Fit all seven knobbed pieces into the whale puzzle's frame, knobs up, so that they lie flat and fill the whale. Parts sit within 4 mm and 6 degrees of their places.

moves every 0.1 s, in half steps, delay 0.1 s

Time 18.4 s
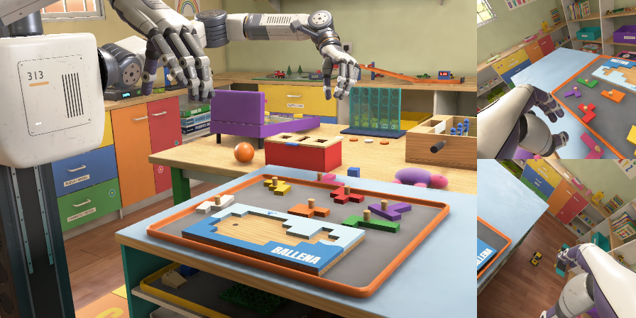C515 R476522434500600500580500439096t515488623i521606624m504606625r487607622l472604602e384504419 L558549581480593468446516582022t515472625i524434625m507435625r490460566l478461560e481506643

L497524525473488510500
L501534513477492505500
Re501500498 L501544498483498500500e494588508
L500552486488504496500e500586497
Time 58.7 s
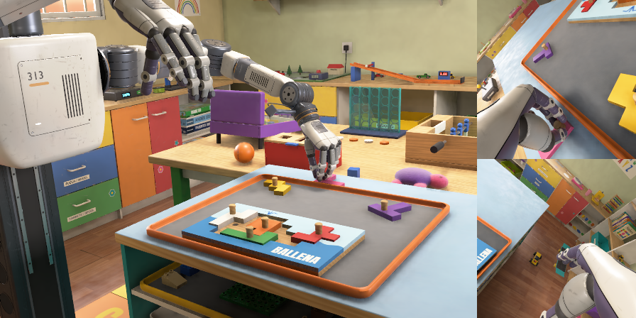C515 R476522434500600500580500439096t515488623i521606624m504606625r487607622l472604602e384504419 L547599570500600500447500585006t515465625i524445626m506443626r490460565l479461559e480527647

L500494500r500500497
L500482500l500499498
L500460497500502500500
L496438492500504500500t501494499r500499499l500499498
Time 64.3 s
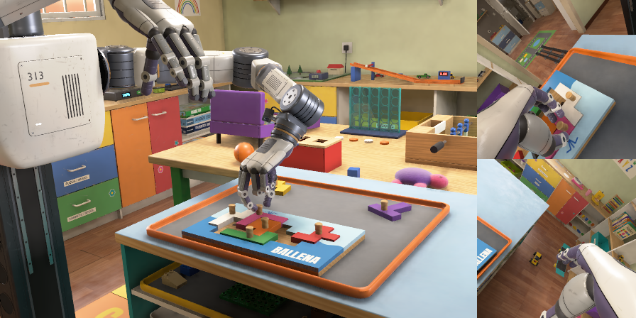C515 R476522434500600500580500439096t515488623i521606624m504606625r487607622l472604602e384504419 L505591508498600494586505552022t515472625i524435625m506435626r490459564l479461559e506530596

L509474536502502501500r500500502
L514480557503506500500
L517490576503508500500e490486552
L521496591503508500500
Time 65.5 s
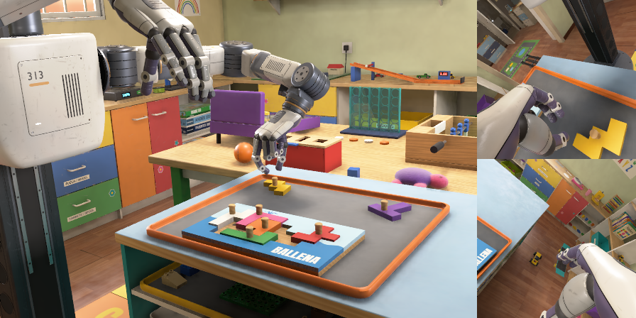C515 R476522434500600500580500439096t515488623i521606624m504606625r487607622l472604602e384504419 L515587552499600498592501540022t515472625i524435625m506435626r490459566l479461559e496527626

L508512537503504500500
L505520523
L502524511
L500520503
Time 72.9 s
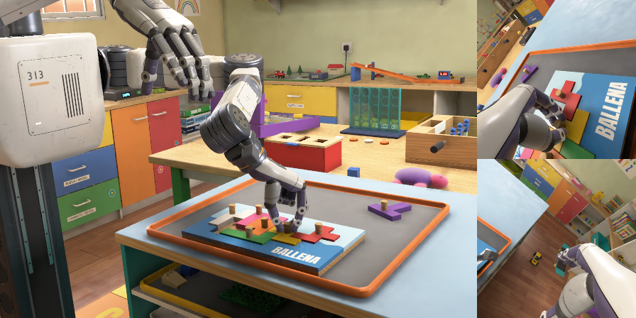C515 R476522434500600500580500439096t515488623i521606624m504606625r487607622l472604602e384504419 L517595480500600500403500476009t515466625i524441626m506441626r490458558l479459553e501532556

Lt500504500i500496500m500496500
Lr500500502l501501503
L500498500l501501502
L500488500r500500502l500500502
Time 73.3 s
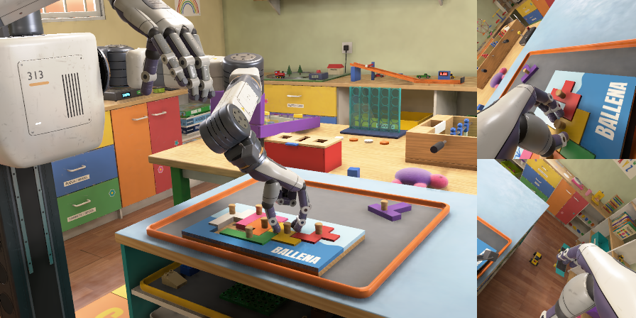C515 R476522434500600500580500439096t515488623i521606624m504606625r487607622l472604602e384504419 L517595480500600500403500476023t515472625i524434626m506434626r490458562l479461557e501532556

L500476500t500499500r500500502l500500502
L503468502
L511468505500498500500r500500502e504474505
L528472515500494500500l500500501e505478513
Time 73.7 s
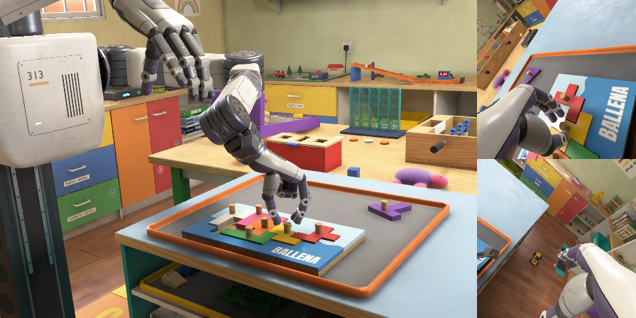C515 R476522434500600500580500439096t515488623i521606624m504606625r487607622l472604602e384504419 L518590481500600500403500476022t515471625i524434626m506434626r490458564l479461559e502529557

Re504502501 L547478524500490500500r500501501
L569486537500486500500r500501501
L585496546500482500500e509494531
L596496552500480500500
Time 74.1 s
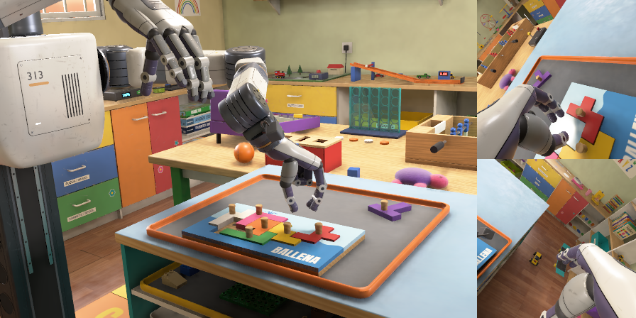C515 R476522434500600500580500439096t515488623i521606624m504606625r487607622l472604602e385504419 L528587486500600500405500469022t515471625i524434626m506434626r490459565l478461560e503528561

L596498554500480500500
L596498552500482500500
L596500552501482498500
L596502552501480498500e500498503
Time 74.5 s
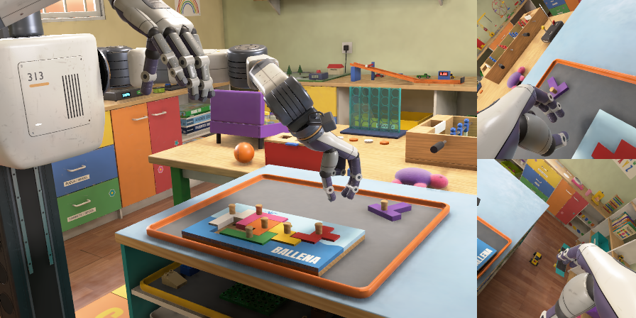C515 R476522434500600500580500439096t515488623i521606624m504606625r487607622l472604602e385504419 L548586497499600500410499456022t515471625i524434626m506434626r490459565l478461560e504527566

L593502552500480500500
L582500544498484499500
L565504537501486498500
L545508523501490498500
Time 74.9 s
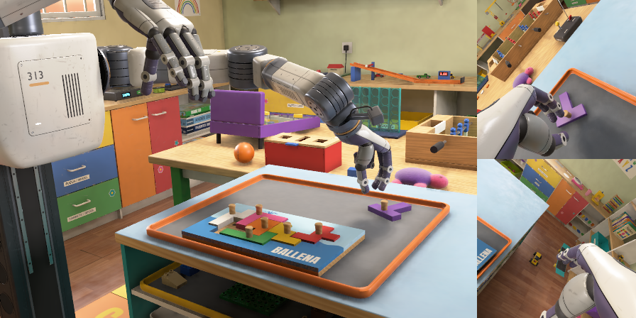C515 R476522434500600500580500439096t515488623i521606624m504606625r487607622l472604602e385504419 L566587506499600500416499445022t515471625i524434626m506434626r490459565l478461560e504528566

L530514514
L517520507500498497500
L507524505
L502518501
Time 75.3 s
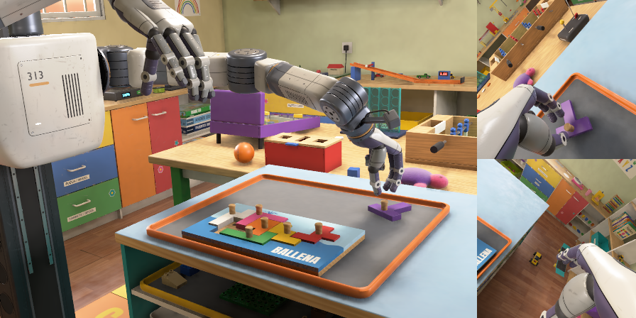C515 R476522434500600500580500439096t515488623i521606624m504606625r487607622l472604602e385504419 L572590509500600500418500442022t515471625i524434626m506434626r490459565l478461560e504531563

hold
hold
hold
hold
L500510500
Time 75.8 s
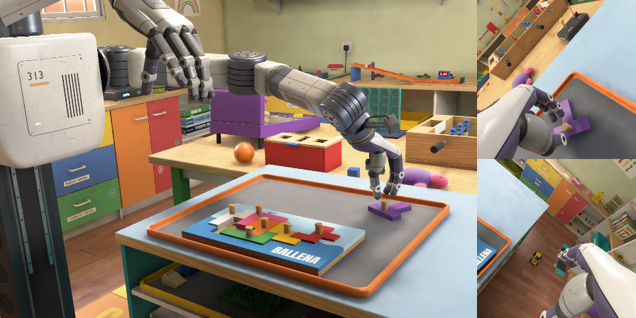C515 R476522434500600500580500439096t515488623i521606624m504606625r487607622l472604602e385504419 L572591509500600500418500442022t515471625i524434626m506434626r490459565l478461560e504531563

L500522500t500498499i500503499m500501499
L500530500t500494499i499505499m500503499r500500499l500499499
L500528500t500495500i500506500m500505500r500500501l501500500
L500522500
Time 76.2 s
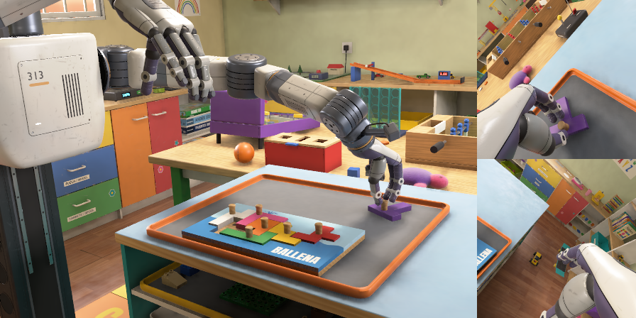C515 R476522434500600500580500439096t515488623i521606624m504606625r487607622l472604602e385504419 L572596509500600500418500442015t515468624i524438625m506436625r490459565l478461559e503533562

L500514500t500497500i500505500m500505500
Lt500496500i500506500m500505500
Lt500496500i500506500m500505500
Lt500501500i500501500m500503500
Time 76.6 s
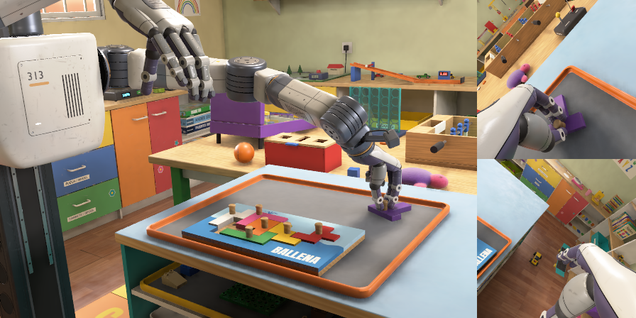C515 R476522434500600500580500439096t515488623i521606624m504606625r487607622l472604602e385504419 L572598509500600500418500442006t515464625i524444626m506442626r490460566l479461560e503535562

Lt500496498i499503498m500502498r500500499l500500499
Lt500492497i499503498m500502498r500500497l500500498
Lt500494498i499502499m500500499l500500497
Lm500501500r500500497
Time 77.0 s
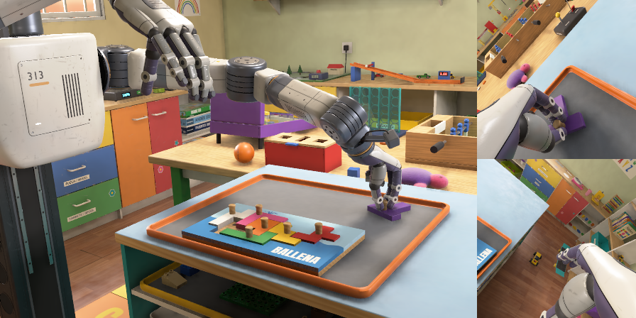C515 R476522434500600500580500439096t515488623i521606624m504606625r487607622l472604602e385504419 L572598509500600500418500442005t515464624i524444625m506443625r491460564l479461558e503535562

L500492500t501496499m500502499r499500497l500499498
L500480500l500499498
L497462500e505472506
L493446500500502500500r500499499
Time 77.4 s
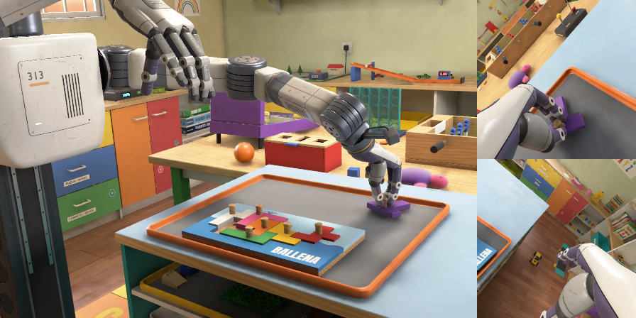C515 R476522434500600500580500439096t515488623i521606624m504606625r487607622l472604602e385504419 L571595509500600500418500442006t515464624i524444626m506443625r490460561l479460555e503532563

L478442496500508500500r500499499l500499499
L459452492499516502500
L437468489499526502500t500495499
L413482484502534501500i499503499r500499499
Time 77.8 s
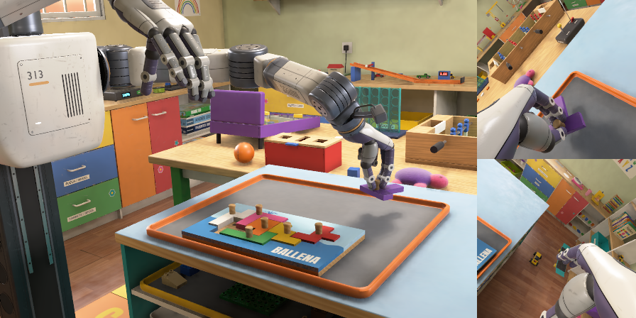C515 R476522434500600500580500439096t515488623i521606624m504606625r487607622l472604602e385504419 L564585508500600499413500451005t515464624i524444626m506443625r490459560l478459554e505526571

L395494481502540501500t500494498m500503499l501500499
L391498481500542500500r500499498e505490551
L391500481499542502500i500504499e504492542
L391500481500542503500l500500499e501494530
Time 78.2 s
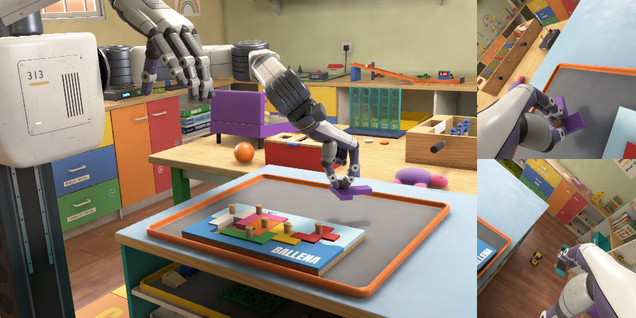C515 R476522434500600500580500439096t515488623i521606624m504606625r487607622l472604602e385504419 L542584504501600500403501477005t515464624i524444626m506443625r490458559l479459553e507525581

L389502480500544503500e501498523
L391500481500542500500e500496517
L391500481500542500500e500496507
L391500481500542503500e500500500
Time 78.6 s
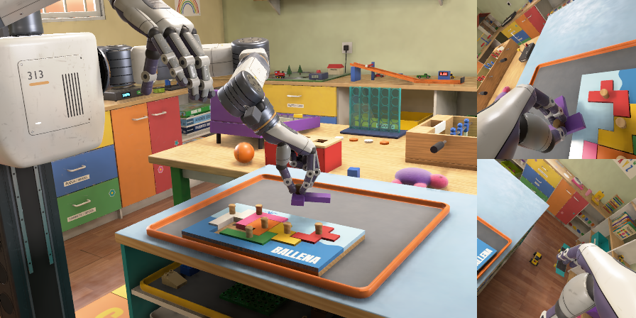C515 R476522434500600500580500439096t515488623i521606624m504606625r487607622l472604602e385504419 L520584501501600500400501507005t515464624i524445626m506443625r490458558l478459553e507524585

L391502481500544503500e499498494
L391502481500544503500
L400502482500540500500
L416502484500532500500
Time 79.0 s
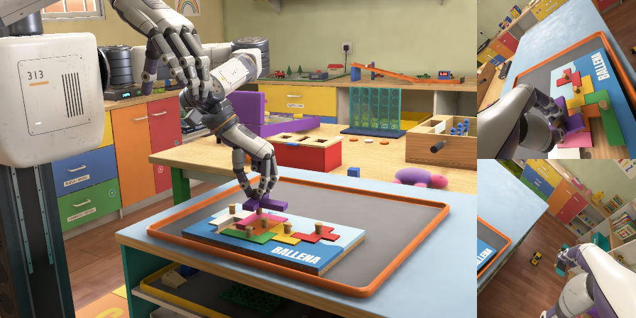C515 R476522434500600500580500439096t515488623i521606624m504606625r487607622l472604602e385504419 L498584497500600500407500536005t515464624i524445626m506443625r490458558l478459553e507524583

L435508488500524500500
L457518491500516503500
L474528496500510503500
L488536499e499516494
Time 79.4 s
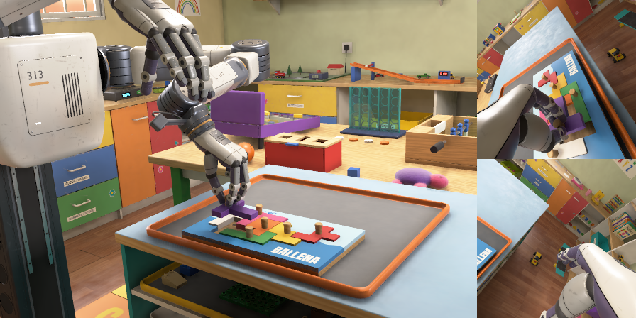C515 R476522434500600500580500439096t515488623i521606624m504606625r487607622l472604602e385504419 L489586495500600500412500547005t515464624i524445626m506443625r490458558l478459553e507525580

L496530499500502500500t501495499e501508498
L500516500
hold
hold
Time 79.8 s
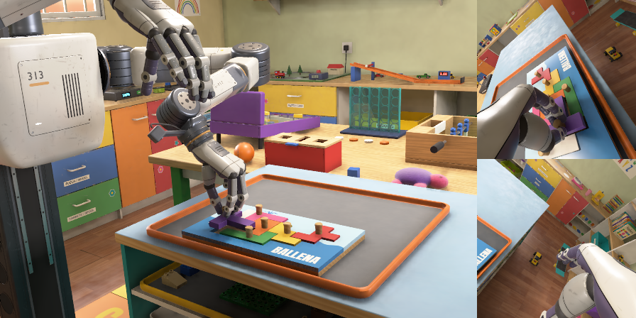C515 R476522434500600500580500439096t515488623i521606624m504606625r487607622l472604602e385504419 L488591495500600500413500549005t515464624i524445626m506443625r490458558l478459553e506527579

hold
L500502500
L501506498
L501508498
L500510500
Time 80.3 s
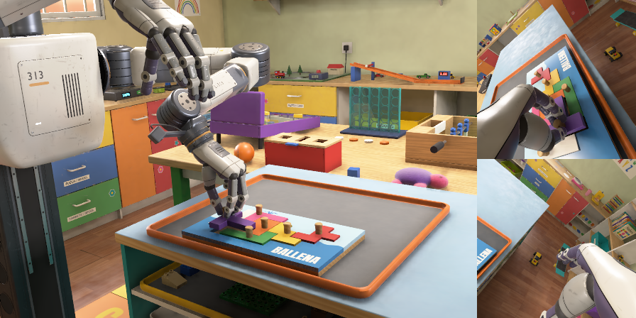C515 R476522434500600500580500439096t515488623i521606624m504606625r487607622l472604602e385504419 L488592495500600500413500549005t515464624i524445626m506443625r490458558l478459553e506528579

L500514500
L500516500
L500512500
hold
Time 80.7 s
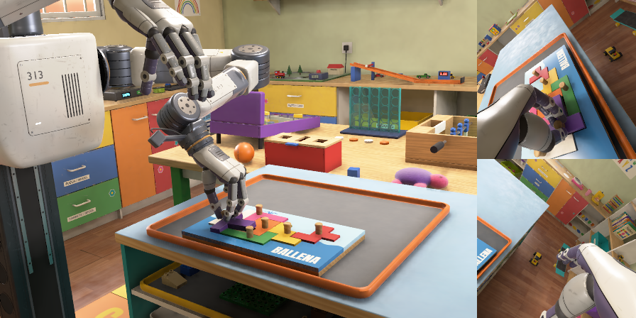C515 R476522434500600500580500439096t515488623i521606624m504606625r487607622l472604602e385504419 L488594495500600500413500549005t516465625i524446625m506444624r490458558l478459553e506529579

Lm500500501
hold
hold
L497504500
L496500499499502502500
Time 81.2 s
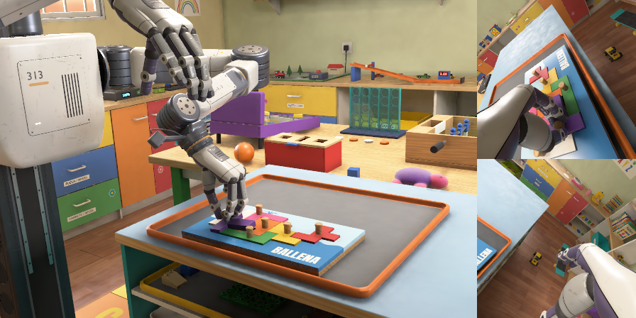C515 R476522434500600500580500439096t515488623i521606624m504606625r487607622l472604602e385504419 L488594495501600500413501549006t516466625i524446625m506444624r490458558l478459553e506529578

L496502499
L500506500t501492498i499502499
L500508500
L500508500t501495498m500502499
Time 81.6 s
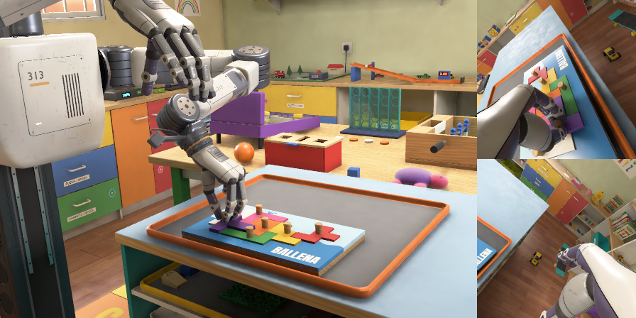C515 R476522434500600500580500439096t515488623i521606624m504606625r487607622l472604602e385504419 L487594495500600499413500549005t515463624i524445625m506442626r490458558l478459553e506530579

L498506499m500503498
Lm500504498
Lt502495499
Lm500503499
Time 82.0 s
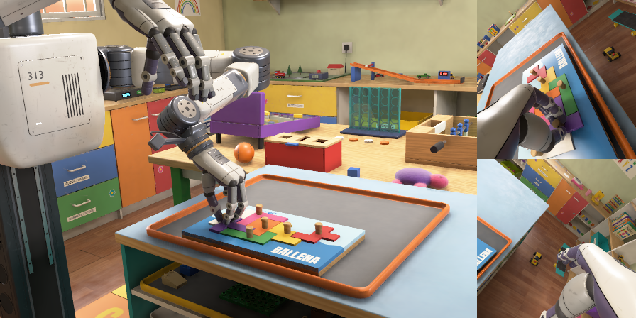C515 R476522434500600500580500439096t515488623i521606624m504606625r487607622l472604602e385504419 L487595495500600499413500549005t516463624i524445625m506442625r490458558l478459553e506530579

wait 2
L497502498500498500500
L497502498500496500500t500497499i500501499m500502499
L497504498t499500500i500499500m500501500
Lt500503500i500497500m500498500
Lt500505500i500495500m500496500
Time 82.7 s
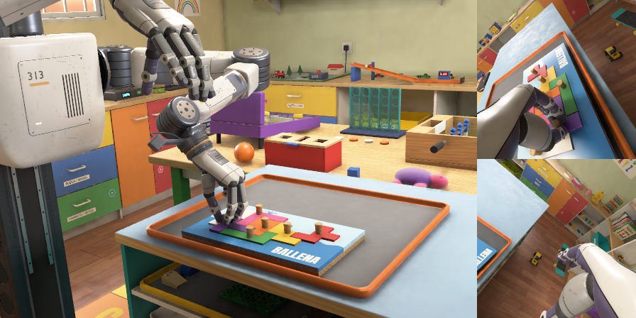C515 R476522434500600500580500439096t515488623i521606624m504606625r487607622l472604602e385504419 L487596495500600499412500548005t516463624i524445625m506441625r490458558l478459553e506531578

Lt500508500i500491500m500493500r500500502l500500502
Lt499506500m500493499r500500503l501502503
Lt499503500m500496500r500502506l501502503
L501498498m500499500l501501503
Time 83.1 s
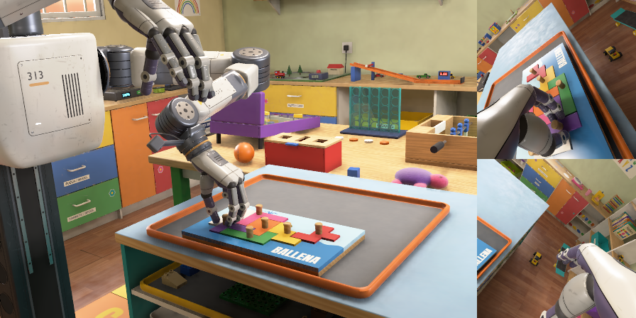C515 R476522434500600500580500439096t515488623i521606624m504606625r487607622l472604602e385504419 L487596494500600499412500548020t516471624i524436625m506435625r490458560l478460555e506531578

L501486498m500501500l500500502
L500472500t500507500i500494500m500495500r500500502l500500502
L502454504500502500500t500513500i500487500m500489500l500500502
L506442512502506501500e504462522
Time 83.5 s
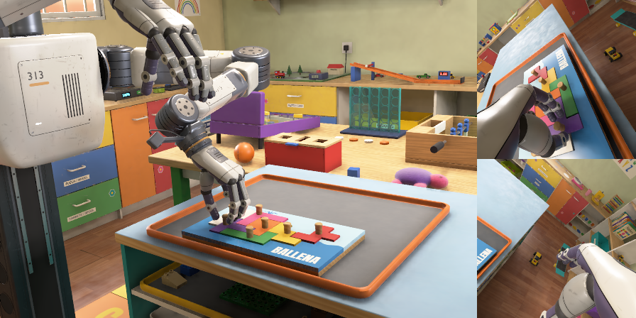C515 R476522434500600500580500439096t515488623i521606624m504606625r487607622l472604602e385504419 L487592494500600499412500548029t515475624i524431625m506431625r490460565l479461558e506528579

L518432530500516500500m500494500e501454557
L528428550500528500500e497456596
L539434570500540500500e488468634
L546440580500546500500e475478652
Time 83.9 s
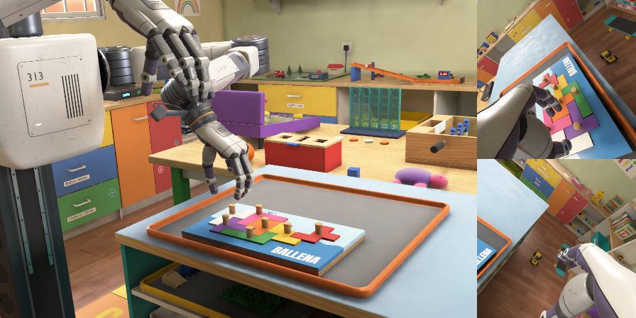C515 R476522434500600500580500439096t515488623i521606624m504606625r487607622l472604602e385504419 L491578501500600500420500560047t515484624i524422625m506422625r490459566l479461559e506520596

L549452587500550500500e459490650
L549458587500550500500e448496645
L548468581500548500500
L544474573500544500500
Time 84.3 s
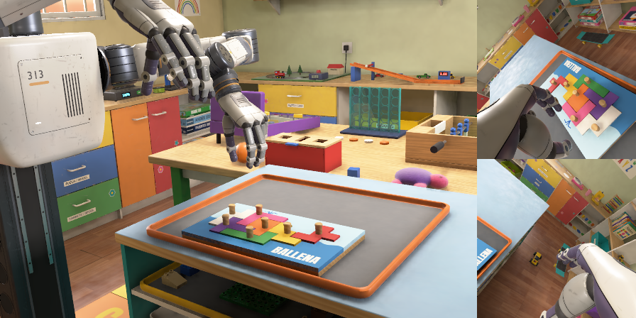C515 R476522434500600500580500439096t515488623i521606624m504606625r487607622l472604602e385504419 L499570517500600500441500581047t515484624i524422625m506422625r490459566l479461559e499519619

L534484556500532500500
L523490536500522500500
L510496517
hold
